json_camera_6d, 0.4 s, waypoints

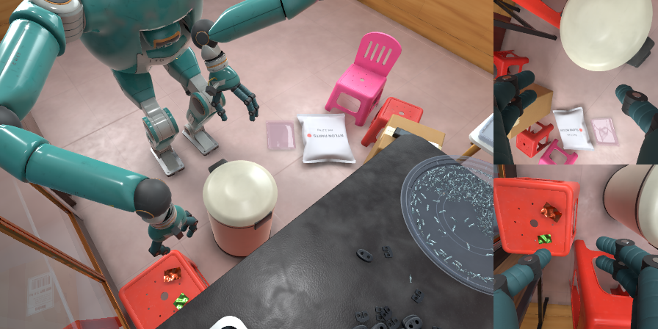R -174 188 749, 1 54 84, 67 -63 39, 48, tips 0 -36 145, 12 30 146, -12 30 146. L -26 -144 876, 33 77 54, -84 -2 55, 88, tips 0 53 146, 12 -52 147, -12 -52 147. Camera 1242, 0 -54 -84
{"right": {"position": [-0.174, 0.188, 0.749], "rotation": [-0.740, -0.565, 0.364, 0.672, -0.627, 0.393], "gripper": 0.048, "thumb": [0.000, -0.036, 0.145], "index": [0.012, 0.030, 0.146], "middle": [-0.012, 0.030, 0.146]}, "left": {"position": [-0.026, -0.144, 0.876], "rotation": [-0.437, 0.634, -0.638, -0.835, -0.023, 0.549], "gripper": 0.088, "thumb": [0.000, 0.053, 0.146], "index": [0.012, -0.052, 0.147], "middle": [-0.012, -0.052, 0.147]}}

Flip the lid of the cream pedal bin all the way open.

{"right": {"position": [-0.192, 0.298, 0.763], "rotation": [-0.754, -0.552, 0.356, 0.657, -0.637, 0.402], "gripper": 0.049, "thumb": [0.000, -0.034, 0.145], "index": [0.012, 0.032, 0.146], "middle": [-0.012, 0.032, 0.146]}, "left": {"position": [-0.108, -0.087, 0.943], "rotation": [-0.785, 0.447, -0.429, -0.538, -0.148, 0.830], "gripper": 0.088, "thumb": [0.000, 0.053, 0.146], "index": [0.012, -0.052, 0.147], "middle": [-0.012, -0.052, 0.147]}}
